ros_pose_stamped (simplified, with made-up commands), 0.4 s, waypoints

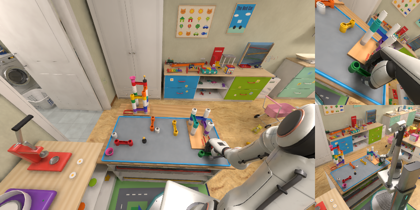R 476 -68 828, 0 -1 -100, 96 29 0, 26, tips 21 43 177, 34 89 178, 9 90 178, -14 57 94, -30 56 84. Base. Camera 20 183 1634, 70 24 -68, 32 -95 0
pose: {position: {x: 0.4762, y: -0.0677, z: 0.8275}, orientation: {x: 0.597, y: 0.802, z: -0.002, w: 0.003}}
gripper: {position: 0.0256}
thumb: {thumb_x: 0.0212, thumb_y: 0.0429, thumb_z: 0.1768}
index: {index_x: 0.0339, index_y: 0.0894, index_z: 0.1784}
middle: {middle_x: 0.0087, middle_y: 0.0903, middle_z: 0.1782}
ring: {ring_x: -0.0139, ring_y: 0.0573, ring_z: 0.0940}
little: {little_x: -0.0298, little_y: 0.0558, little_z: 0.0843}
base: {forward: 0.0000, left: 0.0000, turn_left: 0.000}

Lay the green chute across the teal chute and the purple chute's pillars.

pose: {position: {x: 0.4755, y: -0.0673, z: 0.8178}, orientation: {x: 0.598, y: 0.802, z: -0.002, w: 0.005}}
gripper: {position: 0.0041}
thumb: {thumb_x: 0.0212, thumb_y: 0.0484, thumb_z: 0.1760}
index: {index_x: 0.0330, index_y: 0.0845, index_z: 0.1775}
middle: {middle_x: 0.0087, middle_y: 0.0865, middle_z: 0.1769}
ring: {ring_x: -0.0140, ring_y: 0.0574, ring_z: 0.0943}
little: {little_x: -0.0302, little_y: 0.0564, little_z: 0.0838}
base: {forward: -0.0001, left: 0.0000, turn_left: 0.000}
